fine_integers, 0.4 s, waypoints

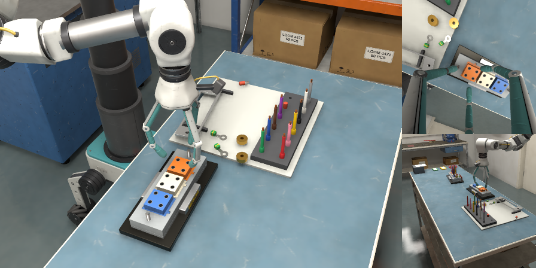R 490 -370 92, -1 -1 -100, 0 -100 1, 66, tips 0 -40 200, 34 20 199, -34 20 200. Base. Camera 868 -935 754, -37 64 -67, 89 46 -5
49014,-37045,9224,31304,38,-221,6632,0,-3999,19961,3428,1958,19910,-3383,1982,19959,0,0,0

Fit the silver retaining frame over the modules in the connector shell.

46287,-27226,10312,29048,11732,-199,9363,0,-5368,19959,4618,2635,19908,-4575,2661,19955,-1,6,1
